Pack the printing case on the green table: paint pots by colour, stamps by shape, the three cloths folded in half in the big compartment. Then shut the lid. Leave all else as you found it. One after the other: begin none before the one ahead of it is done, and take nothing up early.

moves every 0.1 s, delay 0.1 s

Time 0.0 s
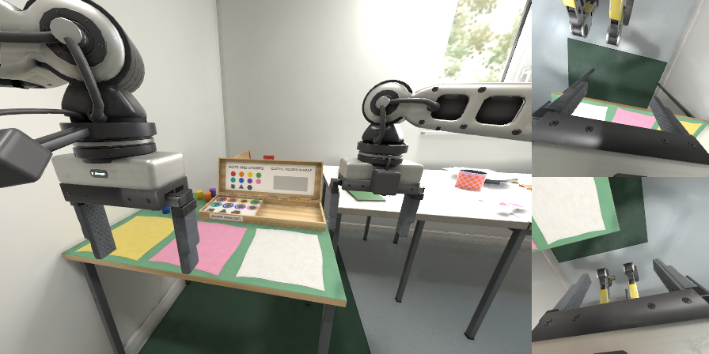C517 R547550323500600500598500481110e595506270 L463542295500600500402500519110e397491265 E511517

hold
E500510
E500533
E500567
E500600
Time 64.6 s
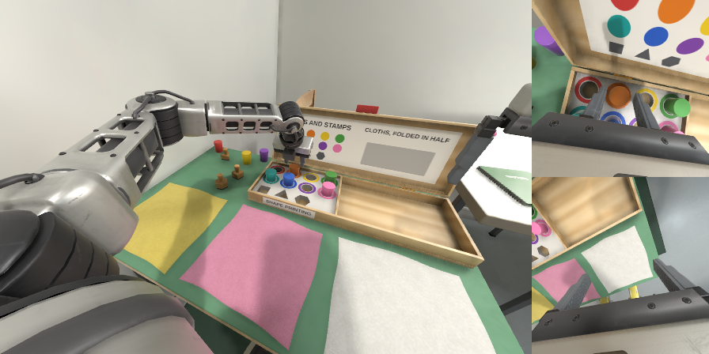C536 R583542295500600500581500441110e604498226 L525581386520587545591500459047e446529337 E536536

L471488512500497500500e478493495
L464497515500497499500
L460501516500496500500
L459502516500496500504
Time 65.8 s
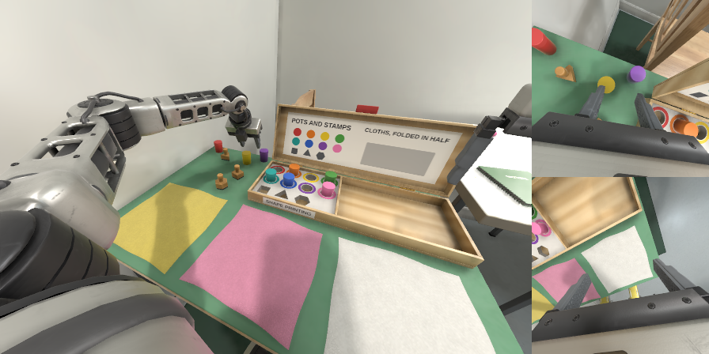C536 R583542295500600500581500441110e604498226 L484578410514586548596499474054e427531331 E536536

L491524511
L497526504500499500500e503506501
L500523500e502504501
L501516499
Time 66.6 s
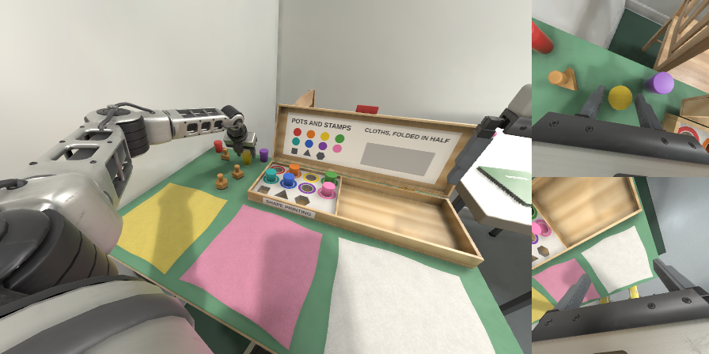C536 R583542295500600500581500441110e604498226 L480593415512587548597500476054e429535332 E536536

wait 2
L500500500500500500495
hold
L500500500500500500495
hold
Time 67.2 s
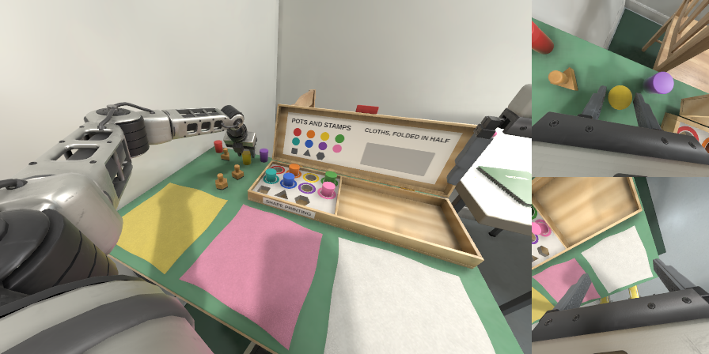C536 R583542295500600500581500441110e604498226 L480593415512587548597500476043e429535332 E536536

L500500500500500500495
hold
L500500500500500500495
hold
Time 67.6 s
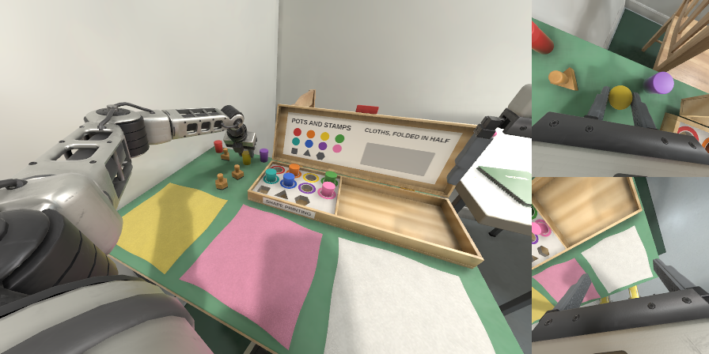C536 R583542295500600500581500441110e604498226 L480593415512587548597500476037e429535332 E536536

hold
hold
L500500500500500500495
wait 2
L500494500
L500486500
L500477500
L500471499
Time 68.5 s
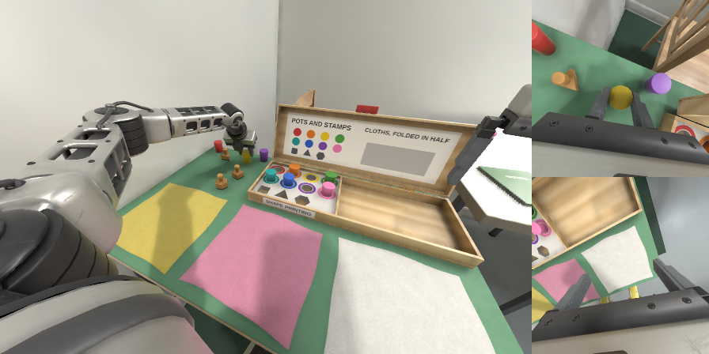C536 R583542295500600500581500441110e604498226 L480589415512587548597500476037e428533332 E536536

L503466497
L507467492500501500500
L515478481500503500500
L523491471500505500500
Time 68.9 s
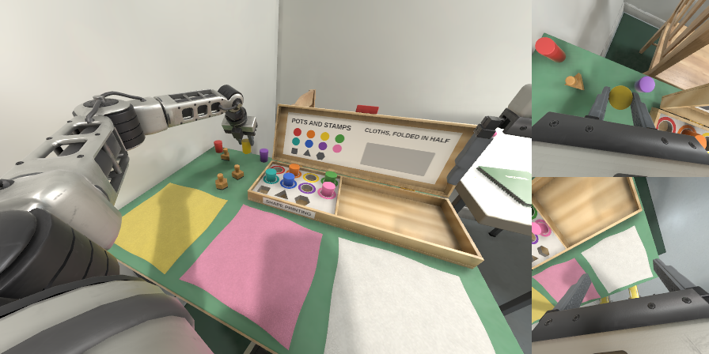C536 R583542295500600500581500441110e604498226 L482575412513587548597500475037e427529331 E536536

L529498465500506500500
L531500465500505500500e499496499
L534500470500505500500e508493503
L538500476500505500500e515496506
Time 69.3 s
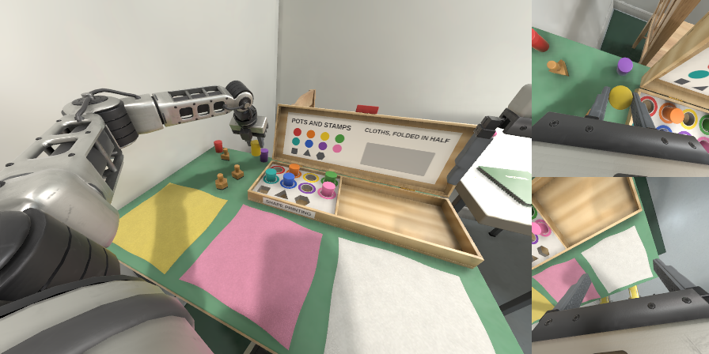C536 R583542295500600500581500441110e604498226 L494574398517586548595500468037e427528331 E536536

L542500480500505500500e523498509
L544501482499504500500e527497509
L544500484500504500500
L544500484500504500500
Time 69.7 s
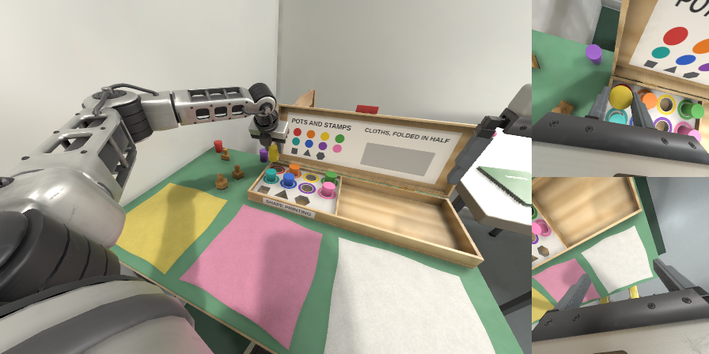C536 R583542295500600500581500441110e604498226 L512574390519587546592500461037e438527335 E536536

L544500484500504500500
L544500484500504500500
L542501485500504500500
L539504486500504500500
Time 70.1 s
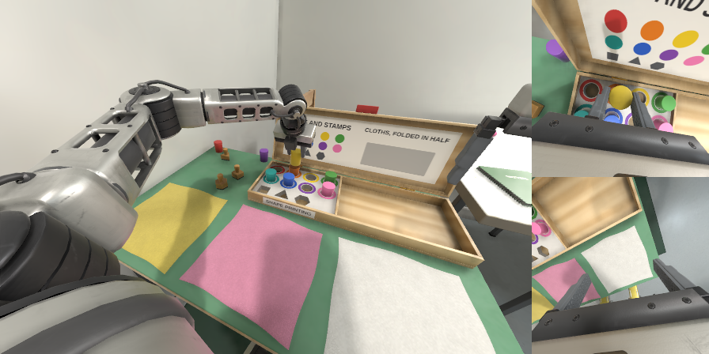C536 R583542295500600500581500441110e604498226 L529574384522587545590500457037e448526337 E536536

L527512490
L514519495
L504520499e503504500
L501516500
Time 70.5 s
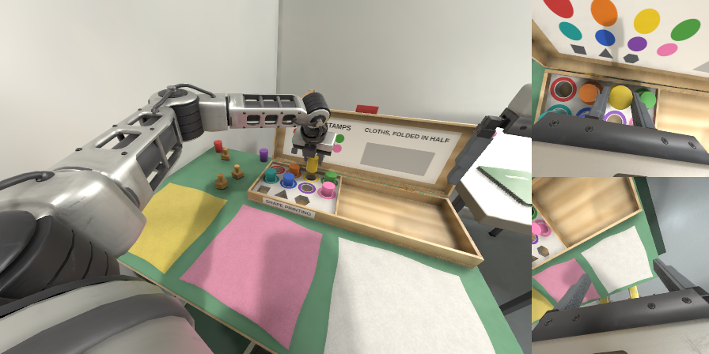C536 R583542295500600500581500441110e604498226 L541579379523587544589500453037e458528337 E536536

L500508500
hold
L499500500
hold
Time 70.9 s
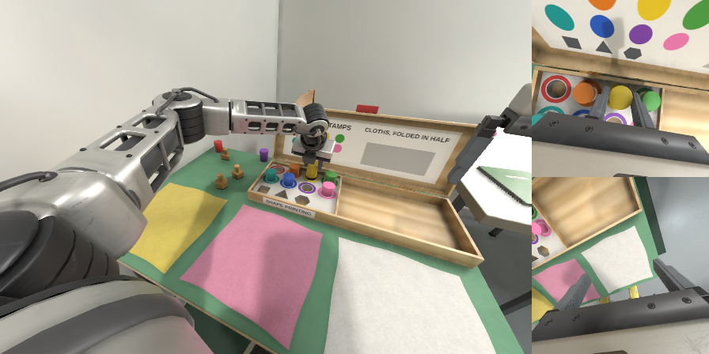C536 R583542295500600500581500441110e604498226 L541584379523587544588500453037e459529337 E536536

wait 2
L500500500
L500501500
L500503499
L500504499
L500505500
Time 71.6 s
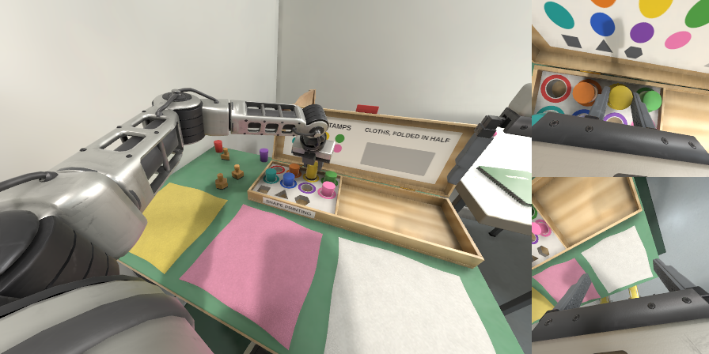C536 R583542295500600500581500441110e604498226 L541585379523587544588500453037e459529337 E536536

L500505500
L500506500
L500506500
L500506500
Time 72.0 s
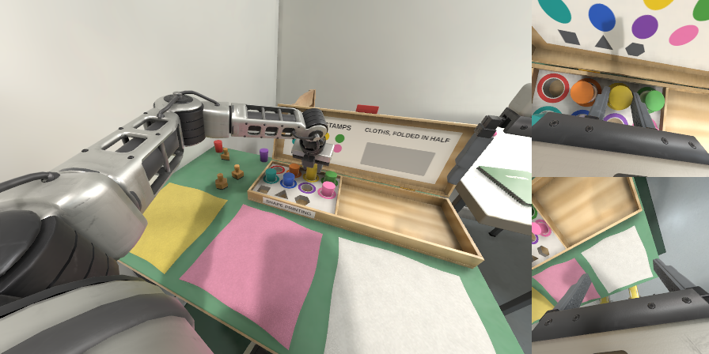C536 R583542295500600500581500441110e604498226 L541587379523587544589500453037e459530337 E536536

L500506500
L500505500
L500505500
L500505500
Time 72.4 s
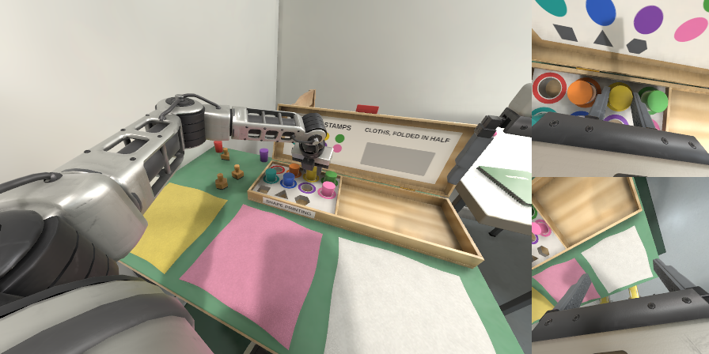C536 R583542295500600500581500441110e604498226 L541589379523587544589500453037e459531337 E536536

L500504500
hold
hold
L500501500500500500510
hold
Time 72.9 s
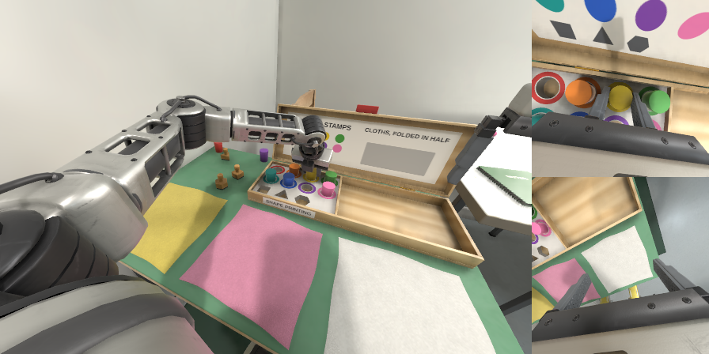C536 R583542295500600500581500441110e604498226 L541590379523587544589500453037e459532337 E536536

hold
hold
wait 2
L500493500
L500486500
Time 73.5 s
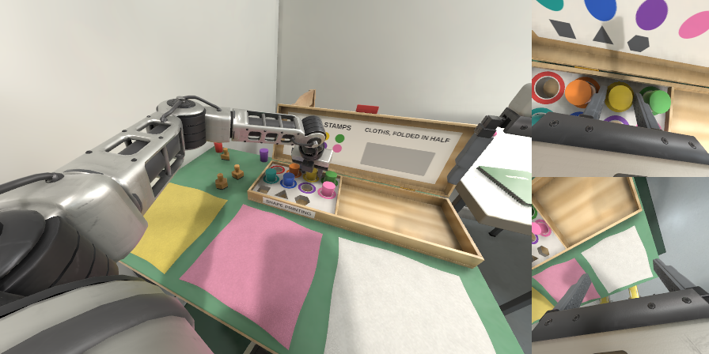C536 R583542295500600500581500441110e604498226 L541590379523587544589500454047e459532337 E536536

L500479500
L498475500500501500500
L491474504500502500500
L481479508500504500503
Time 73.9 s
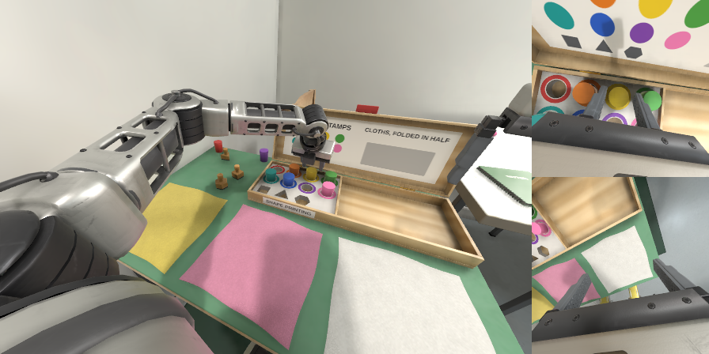C536 R583542295500600500581500441110e604498226 L540581379524587544588500453047e456528337 E536536

L471488513501506499500
L464497516501508499500
L460500517500508500500
L460500517500508500500
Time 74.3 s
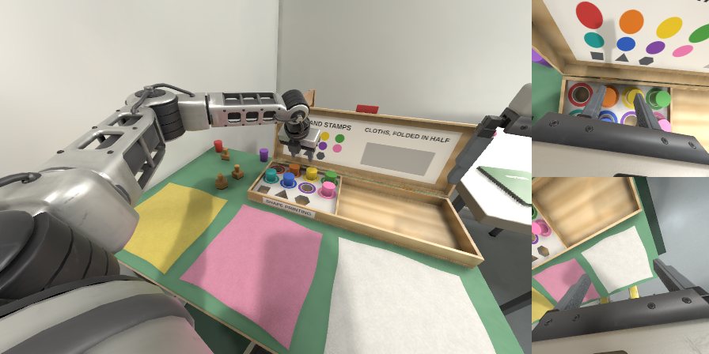C536 R583542295500600500581500441110e604498226 L527577385528586543583500445050e442528336 E536536

L460500517501508499500
L460501517501509499503e469503491
L460501517500509500500e472502490
L460500517500508500500e477503491
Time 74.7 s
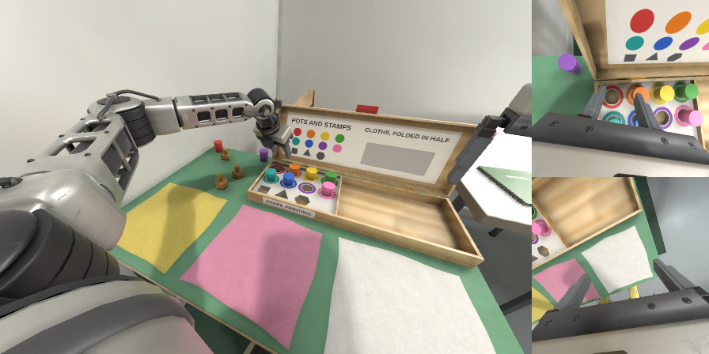C536 R583542295500600500581500441110e604498226 L510577392534585539576500434053e429530332 E536536

L460501517501508500500e479504491
L463500518501508500500
L476500524501506500500
L491502529500504500500
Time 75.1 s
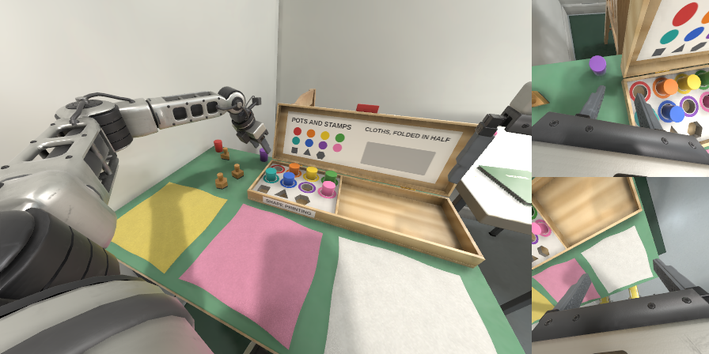C536 R583542295500600500581500441110e604498226 L494576400539585536568500426053e423531330 E536536

L506503535
L513504538
L514511533
L511518524501500500500
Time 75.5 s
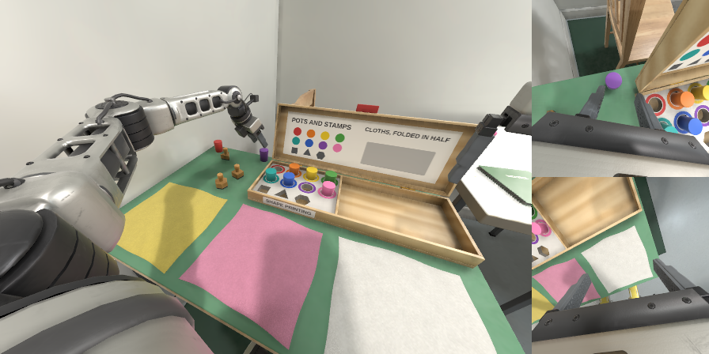C536 R583542295500600500581500441110e603498226 L497578415540585534566499425053e439533335 E536536

L506525514
L503527505
L501523501
L500517500
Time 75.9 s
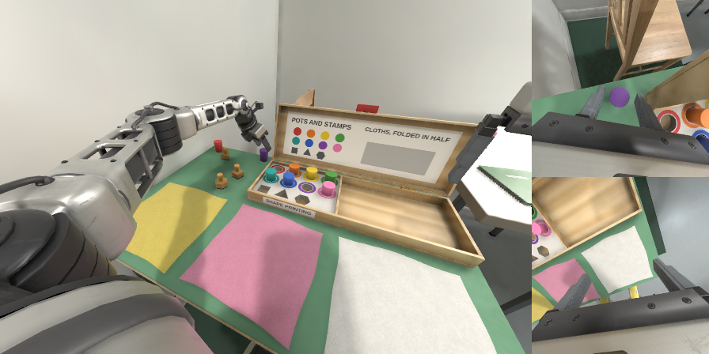C536 R583542295500600500581500441110e603498226 L499588420540585535566500424053e444538337 E536536

L500509500
hold
hold
L500500500500500500495
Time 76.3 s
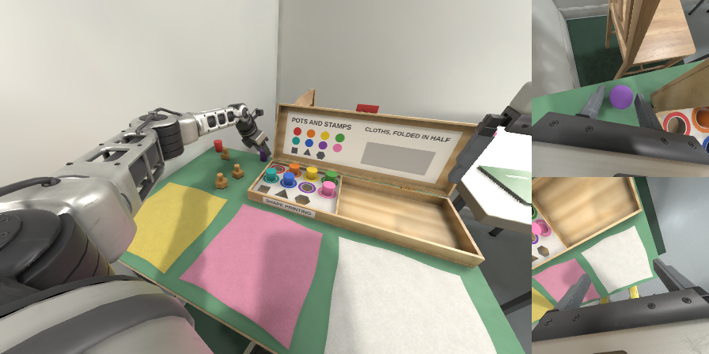C536 R583542295500600500581500441110e603498226 L499592420540585535566500425053e444539337 E536536

L500500500
L500500500500500500495
L500500500500500500495
L500500500500500500495
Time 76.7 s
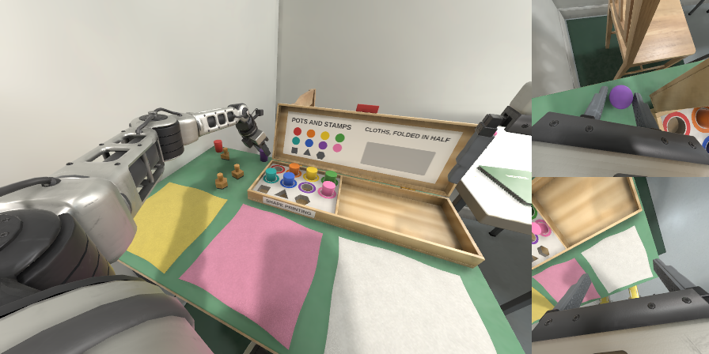C536 R583542295500600500581500441110e603498226 L499592420540585535566500425043e444539337 E536536

L500500500500500500495
L500500500500500500495
hold
L500500500500500500495
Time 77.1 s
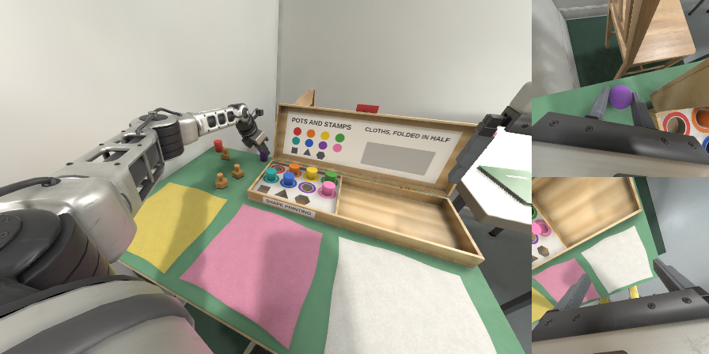C536 R583542295500600500581500441110e603498226 L499592420540585535566500425037e444539337 E536536

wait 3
L500494500
L500486500
L500478500
L500473499
L499467497
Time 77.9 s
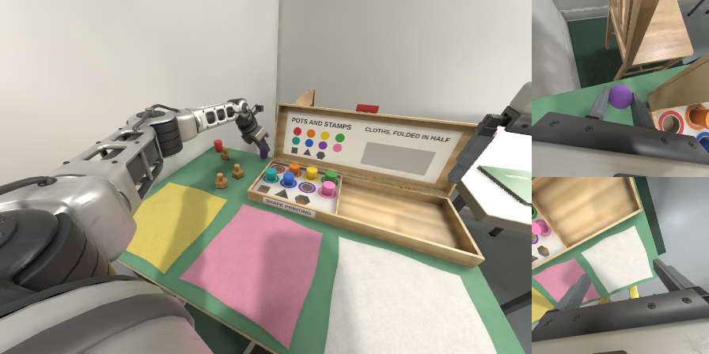C536 R583542295500600500581500441110e603498226 L499587420540585535566500424037e444536337 E536536

L497466493
L492476481
L489490468
L489498461499499500500
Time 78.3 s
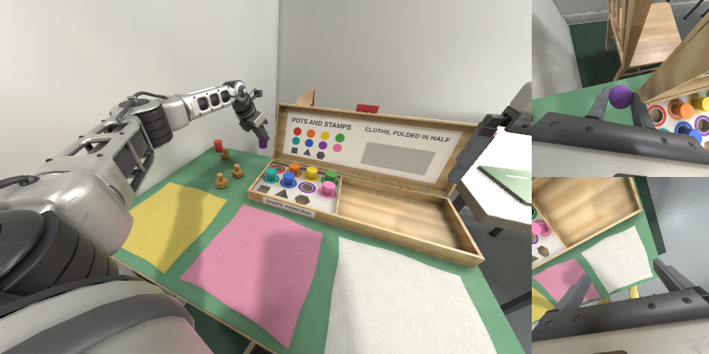C536 R583542295500600500581500441110e603498226 L497574414540585535566501425037e433531334 E536536

L495499461499499500500e466495486
L509500464499497500500
L523500468500494500500
L530501470500493500500
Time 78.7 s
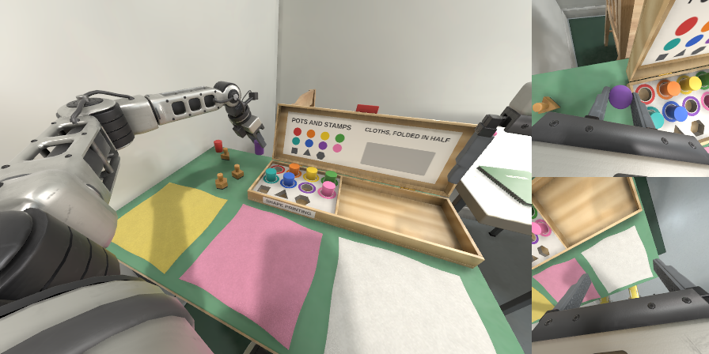C536 R583542295500600500581500441110e604498226 L496573400539585536568500426037e423530330 E536536

L532500471500493500500
L532500471499492500500
L533500471499492500500
L532500471500492500500
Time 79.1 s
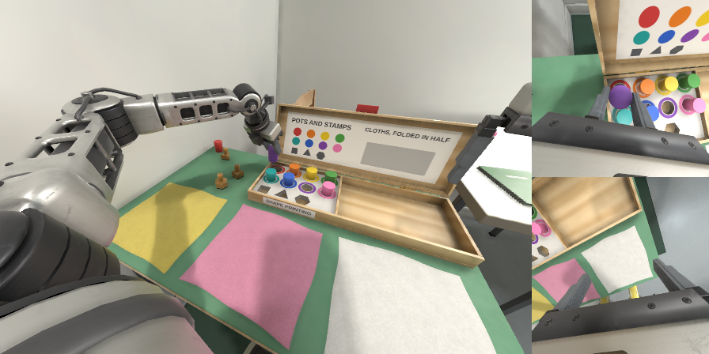C536 R583542295500600500581500441110e604498226 L509574388534585540575500434037e427528331 E536536

L532500471500493500500
L532500471500493500500e524492507
L532501471500492499500
L531502472500492499500
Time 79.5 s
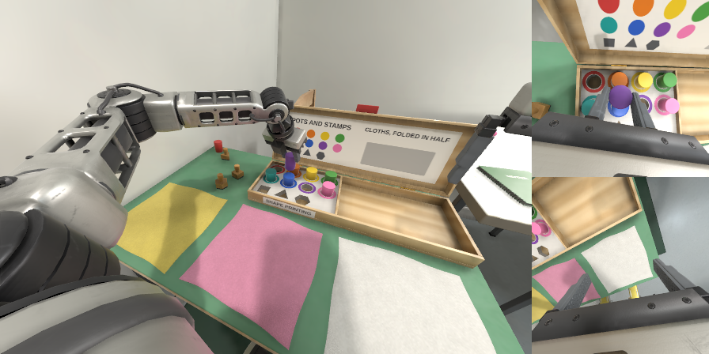C536 R583542295500600500581500441110e604498226 L524574374529585544583500444037e439526335 E536536

L527505474499493500500
L518512483
L509519492500498500500
L503520498
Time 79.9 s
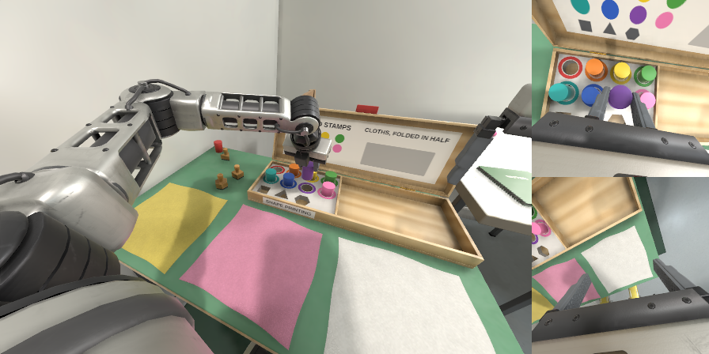C536 R583542295500600500581500441110e603498226 L534576365526585546587500451037e447526337 E536536

L501516499
L500508500
hold
hold
